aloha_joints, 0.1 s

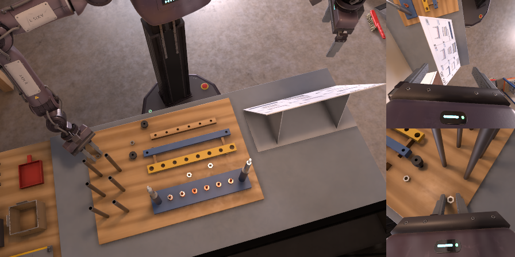R joints 41 91 -116 93 17 13 -113, 297 -482 36, 52 25 -82, 44 -90 0, 25. L joints 156 39 -147 102 -76 44 -167, 464 297 475, 0 0 -100, -86 50 0, 110. Torso joints 862. Base. Camera 831 -284 1216, -36 15 -92, 45 89 -3
[2.724, 0.686, -2.563, 1.782, -1.333, 0.760, -2.917, 1.00, 0.714, 1.588, -2.020, 1.620, 0.296, 0.226, -1.966, 0.23, 0.862, 0.000, 0.000, 0.000]

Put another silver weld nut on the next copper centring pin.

[2.725, 0.687, -2.564, 1.783, -1.333, 0.759, -2.917, 1.00, 0.704, 1.565, -2.028, 1.601, 0.317, 0.220, -1.957, 0.23, 0.862, 0.000, 0.000, 0.000]
